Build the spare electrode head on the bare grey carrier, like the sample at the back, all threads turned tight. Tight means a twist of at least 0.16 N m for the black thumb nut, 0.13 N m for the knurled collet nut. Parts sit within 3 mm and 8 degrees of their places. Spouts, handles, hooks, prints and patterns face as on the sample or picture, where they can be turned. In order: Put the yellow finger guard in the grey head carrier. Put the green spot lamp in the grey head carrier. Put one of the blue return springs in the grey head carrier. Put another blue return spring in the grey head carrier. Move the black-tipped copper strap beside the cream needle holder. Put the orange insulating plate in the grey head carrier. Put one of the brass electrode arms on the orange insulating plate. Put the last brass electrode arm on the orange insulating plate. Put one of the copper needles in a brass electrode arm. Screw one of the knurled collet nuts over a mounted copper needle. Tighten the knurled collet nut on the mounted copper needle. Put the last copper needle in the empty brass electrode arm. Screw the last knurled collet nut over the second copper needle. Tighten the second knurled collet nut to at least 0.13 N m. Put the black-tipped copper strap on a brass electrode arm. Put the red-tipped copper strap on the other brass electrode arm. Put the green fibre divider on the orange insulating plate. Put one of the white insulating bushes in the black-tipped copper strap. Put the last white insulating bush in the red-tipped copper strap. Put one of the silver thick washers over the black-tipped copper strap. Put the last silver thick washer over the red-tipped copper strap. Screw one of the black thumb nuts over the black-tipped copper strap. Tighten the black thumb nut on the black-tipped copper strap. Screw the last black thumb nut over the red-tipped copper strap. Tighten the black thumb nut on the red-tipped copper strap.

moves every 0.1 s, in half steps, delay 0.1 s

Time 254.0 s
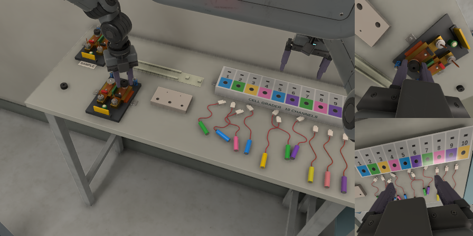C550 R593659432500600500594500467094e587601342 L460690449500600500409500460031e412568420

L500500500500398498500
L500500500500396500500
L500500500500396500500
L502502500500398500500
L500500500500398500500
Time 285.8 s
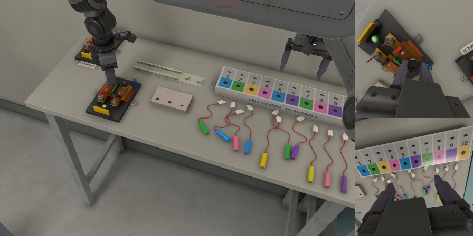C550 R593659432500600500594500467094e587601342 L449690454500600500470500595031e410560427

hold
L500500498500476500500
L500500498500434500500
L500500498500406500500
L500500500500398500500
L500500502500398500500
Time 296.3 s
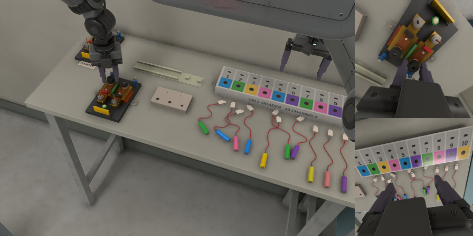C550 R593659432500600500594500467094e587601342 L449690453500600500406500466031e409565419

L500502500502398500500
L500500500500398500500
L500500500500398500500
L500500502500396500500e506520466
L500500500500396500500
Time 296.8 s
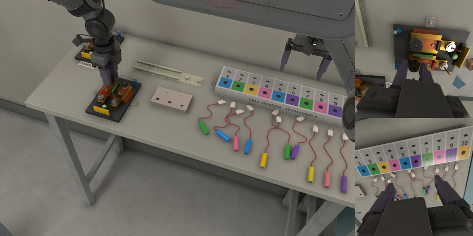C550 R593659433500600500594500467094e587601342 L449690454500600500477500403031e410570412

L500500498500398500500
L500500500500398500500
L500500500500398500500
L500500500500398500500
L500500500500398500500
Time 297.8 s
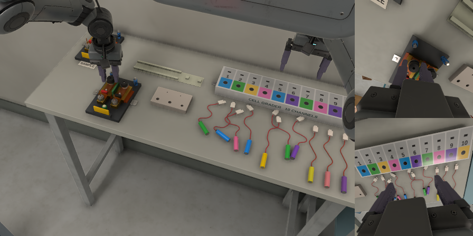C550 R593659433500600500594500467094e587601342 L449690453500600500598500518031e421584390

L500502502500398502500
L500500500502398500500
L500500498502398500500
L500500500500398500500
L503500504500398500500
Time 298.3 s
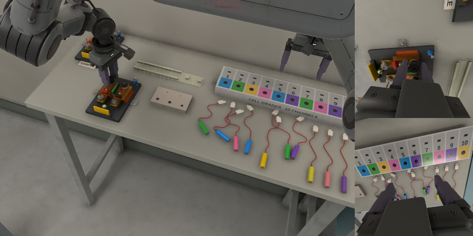C550 R593659432500600500594500467094e587601342 L449690453500600500539500592031e438594379

L502500502500398500500
L500500498500398502500
L500500500500400502500e561514480
L500500502502400502500
L498498502502422502500
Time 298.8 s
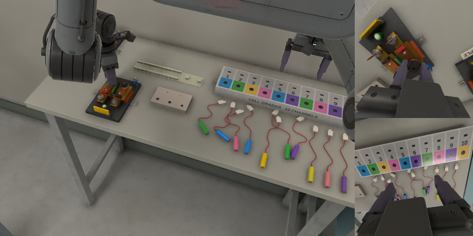C550 R593659432500600500594500467094e587601342 L449690453500600500454500589031e454598374

L502500500500464500500
L500500500
hold
hold
L500500500500500500488
hold
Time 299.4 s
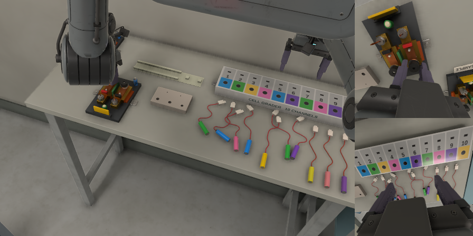C550 R593659432500600500594500467094e587601342 L449690453500600500432500574031e461599373

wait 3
L500500500
hold
hold
L500500500500544500500
L500500500500588500500
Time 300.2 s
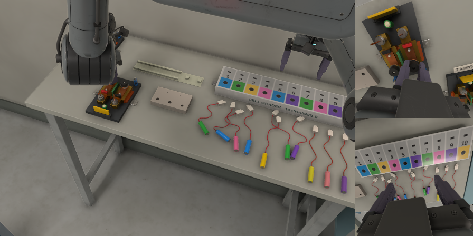C550 R593659432500600500594500467094e587601342 L449690453500600500436500577023e459599373

L500500500500602500500
L500500502500604500500e426484518
L500500502500604502500
L500500502500604502500
L500500502500604500500
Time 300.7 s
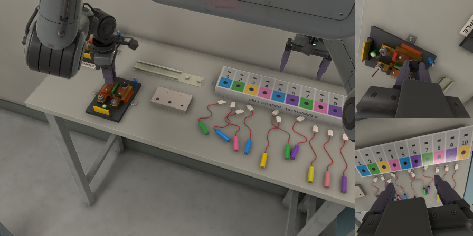C550 R593659432500600500594500467094e587601342 L449690453500600500527500596023e440594378

L500500502500604500500
L500500502500604500500e431466542
L500500500500604500500
L500500500500604502500
L500500502500604502500
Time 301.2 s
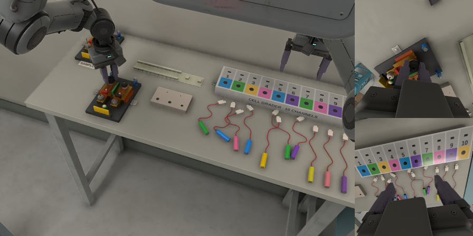C550 R593659433500600500594500467094e587601342 L449690453500600501595500530023e422585389

L500500500500602502500
L500500500500602502500
L500500500498602502500
L500500500498602502500
L500500500500602500500
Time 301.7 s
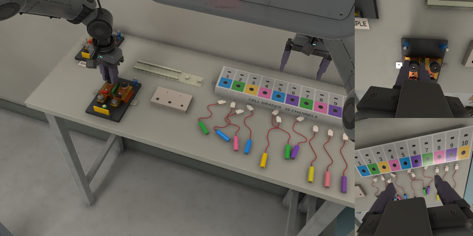C550 R593659432500600500594500467094e587601342 L449690453500600500583500445023e415578399

L500500500500604500500
L500500500500604502500
L500500500500602502500
L500500500500602500500
L500500500500602500500
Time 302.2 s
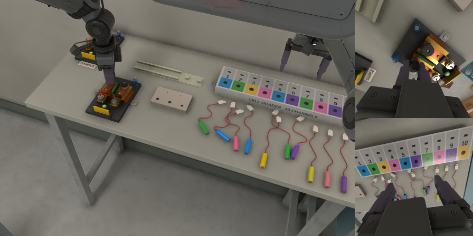C550 R593659432500600500594500467094e587601342 L449690453500600500500500400023e410571409

L500500500500602500500
L500500500500604502500
L498500500500604502500
L498500500500602500500
L498500500498602500500
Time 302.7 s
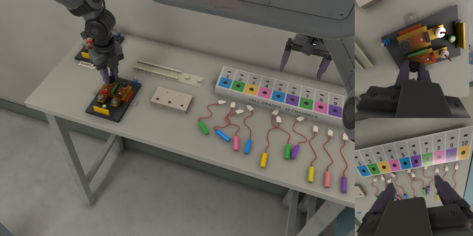C550 R593659432500600500594500467094e587601342 L449690453500600501411500454023e409565418

L500500500498602502500
L500500500500602502500
L500500500500604500500
L500500500500604500500
L500500500500602500500
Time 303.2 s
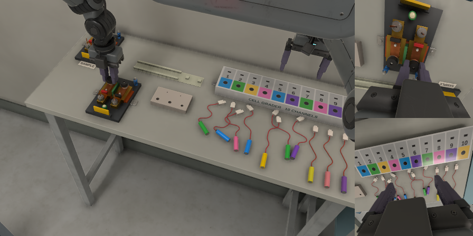C550 R593659432500600500594500467094e587601342 L449690453500600500408500540023e410563423

L500500500500602500500
L500500500500596502500
L500500500500560502500
L500500500500520500500
hold
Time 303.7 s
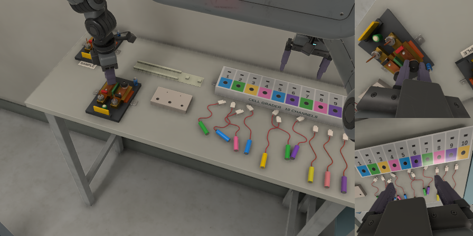C550 R593659432500600500594500467094e587601342 L449690453500600500470500595023e410560427

hold
L500500500500500500510
L500500500500500500508
hold
hold
hold
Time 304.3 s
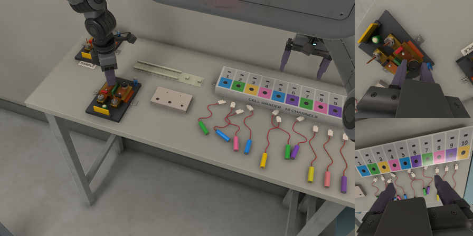C550 R593659432500600500594500467094e587601342 L449690453500600500470500595033e410560427

hold
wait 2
L500500500500476500500
L500500500500434500500
L500500500500406500500
L500500500500398500500
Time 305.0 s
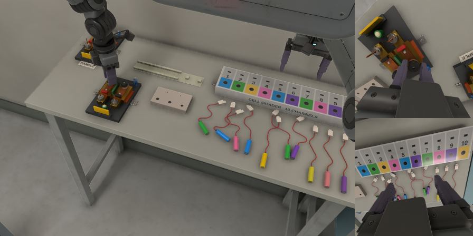C550 R593659432500600500594500467094e587601342 L449690453500600500441500580031e410561425

L500500500502398500500
L500500500502398500500
L500500500500396500500
L500500500500396500500
L500500500500398500500
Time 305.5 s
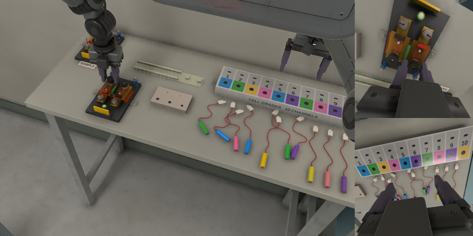C550 R593659432500600500594500467094e587601342 L449690453500600500400500505031e409564421

L500500498500398500500
L500500500500396500500
L500500500502396500500
L500502500502398500500
L500500500500398500500
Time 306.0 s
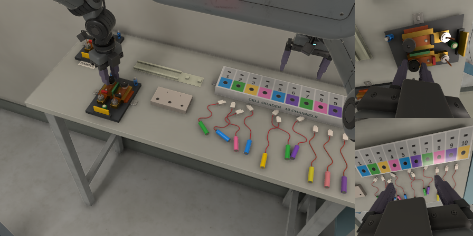C550 R593659432500600500594500467094e587601342 L449690453500600501450500414031e410568414

L500500502500398500500e508524466
L500500502500398500500
L500502498500396498500
L500500500500398500500
L500500500500398500500
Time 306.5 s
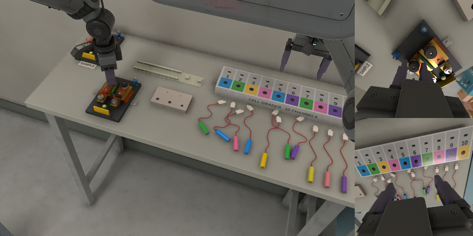C550 R593659432500600500594500467094e587601342 L449690453500600500545500410031e412575404

L502500500502398500500
L500500500500398500500
L500500500500398500500
L500500502500398500500
L500500500500398500500
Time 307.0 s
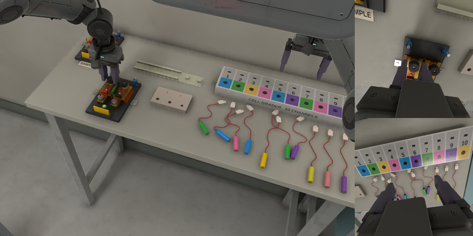C550 R593659433500600500594500467094e587601342 L449690453500600500597500478031e417581395

L500500500500396500500
L500500500500396500500
L500502500500398500500
L500502500500400502500
L500500500500398502500
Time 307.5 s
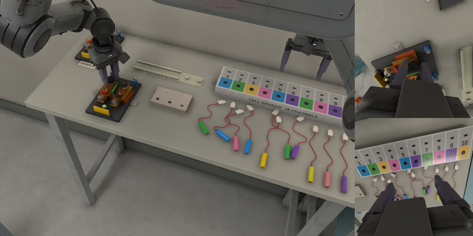C550 R593659432500600500594500467094e587601342 L449690453500600500565500576031e434592381

L502500500502398500500
L500500500502398500500
L500500500500398502500
L500500502500398502500e564514483
L500500502500400500500
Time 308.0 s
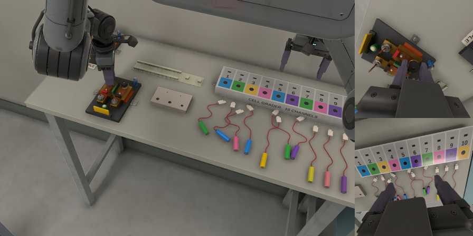C550 R593659432500600500594500467094e587601342 L449690453500600500471500596031e454598374

L500498502500422500500
L502500500500464502500
hold
hold
hold
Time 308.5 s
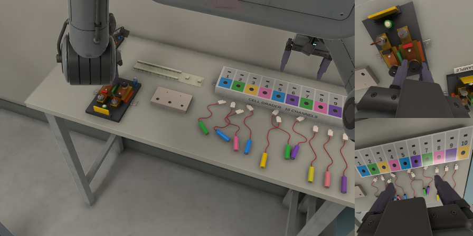C550 R593659432500600500594500467094e587601342 L449690453500600500432500573031e461599373

L500500500500500500488
hold
hold
hold
hold
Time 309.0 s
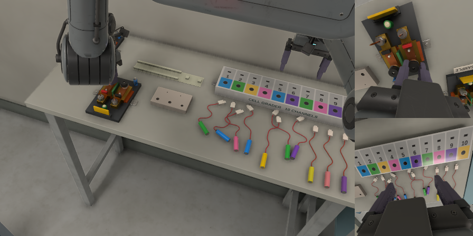C550 R593659432500600500594500467094e587601342 L449690453500600500432500573022e461599373

hold
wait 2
L500500502500544500500e468496504
L500500502500586500500
L500500500500600500500
L500500502500602500500e426482518
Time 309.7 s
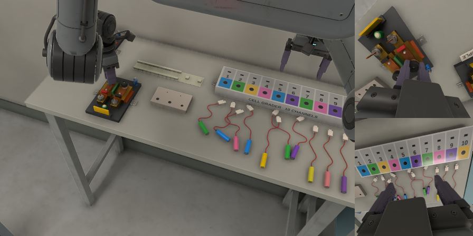C550 R593659432500600500594500467094e587601342 L449690453500600500477500597022e451598374

L500500502500602500500
L500500502500602500500
L500500502500602500500
L500500502500602500500e428470538
L500500502500602500500
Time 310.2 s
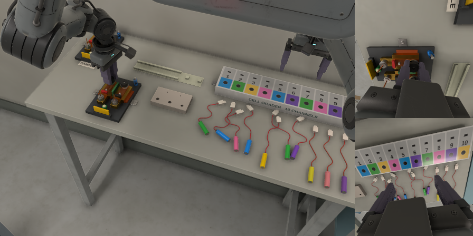C550 R593659432500600500594500467094e587601342 L449690453500600500567500574022e431591382

L500500502500602500500
L500500502500602502500
L500500502500602502500
L500500502500602500500
L500500502498602500500
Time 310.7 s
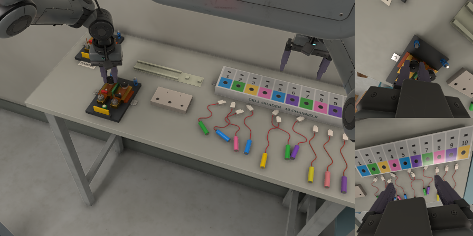C550 R593659432500600500594500467094e587601342 L449690453500600501599500486022e418582394

L500500502500602502500
L500500502500600502500
L500500502500600500500
L500500502500600500500
L500500502500600502500
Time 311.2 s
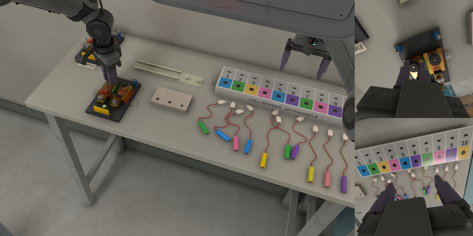C550 R593659432500600500594500467094e587601342 L449690453500600500553500415022e412575403

L500500500500602502500
L500500500500602500500
L500500500500600500500
L500500500500600502500
L500500500500600502500
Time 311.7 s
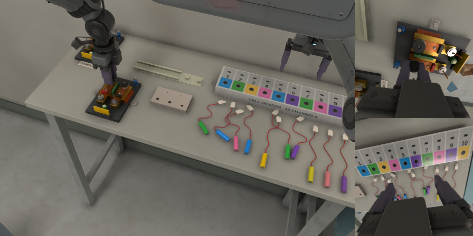C550 R593659432500600500594500467094e587601342 L449690453500600500452500412022e410568414

L500500500500600500500
L500500500500602500500
L500500500500600500500
L500500500500600500500
L500500500500602502500
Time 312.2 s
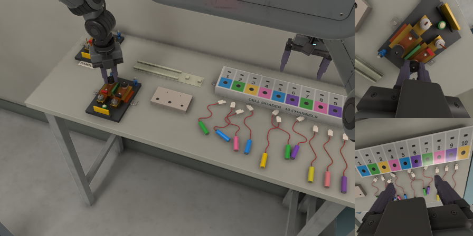C550 R593659432500600500594500467094e587601342 L449690453500600500401500490022e409564421

L500500500500594502500
L498498500500558500500
hold
hold
hold
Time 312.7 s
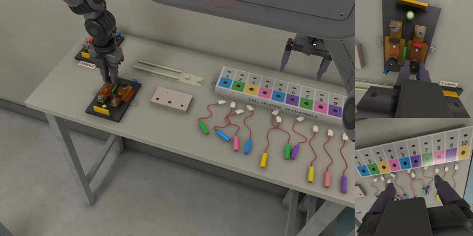C550 R594659432500600500594500467094e587601342 L449690453500600500406500534022e410563423

hold
L500498500500546500500
L500498500500592500500
L500498500500606502500
L500498500500600502500
L500500500500564500500
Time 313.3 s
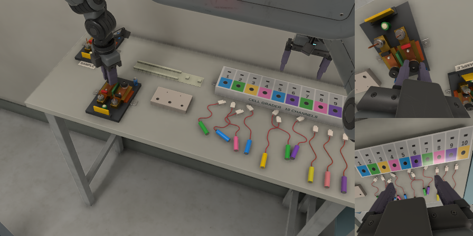C550 R593659432500600500594500467094e587601342 L449690453500600500444499583024e410561426

L500500500500524500500
hold
hold
L500500500500500500510
hold
hold
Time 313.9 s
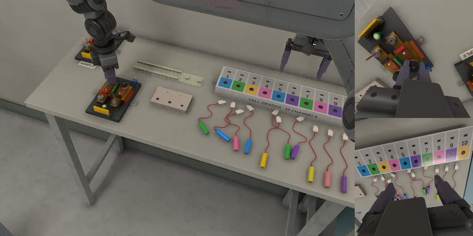C550 R593659432500600500594500467094e587601342 L449690453500600500461499592023e410561427

hold
hold
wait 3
L500492500
L500480500
L498458502
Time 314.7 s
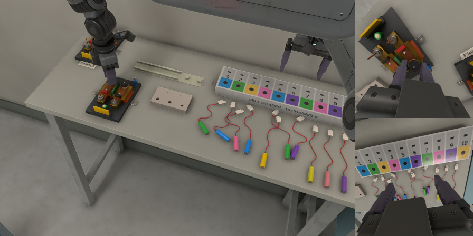C550 R593659432500600500594500467094e587601342 L449689453500600500461500592033e410560427

L498434502
L500418502
L500412500
L500422498
L500442498
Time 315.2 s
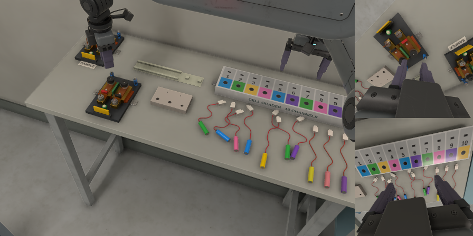C550 R593659433500600500594500467094e587601342 L449667453500600501461499592033e401545427

L500466498
hold
L502498502
hold
hold
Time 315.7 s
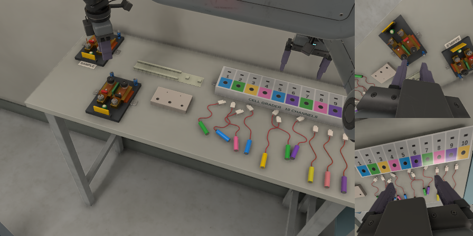C550 R593659432500600500594500467094e587601342 L449663453500600500461499592033e400542427

hold
hold
hold
hold
hold
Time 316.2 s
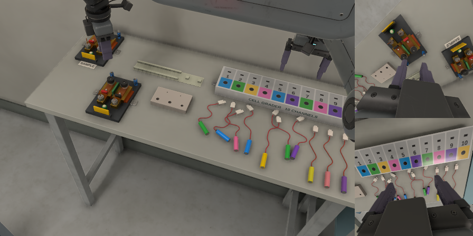C550 R593659432500600500594500467094e587601342 L449663453500600500461500592033e400542427

hold
hold
hold
hold
hold
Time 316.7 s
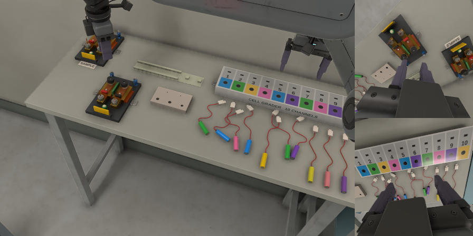C550 R593659432500600500594500467094e587601342 L449663453500600500461500592033e400542427

done
